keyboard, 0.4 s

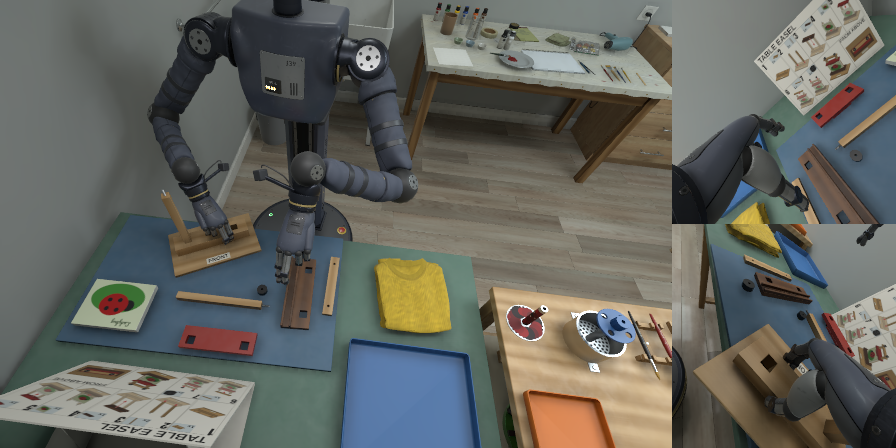R -303 873 613, -1 100 0, 64 0 -77, 47, tips 20 15 125, 22 79 126, 5 75 125, -10 42 56, -22 42 51. L -65 679 410, 0 100 0, 22 0 97, 96, tips 15 12 123, 23 -106 124, 6 -106 125, -10 -40 66, -21 -39 59. Base. Camera 922, 5 80 60, 100 -6 0

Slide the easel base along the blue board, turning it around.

R> d14 w6 q17 x15 thumb -3 -2 1 middle 1 2 1
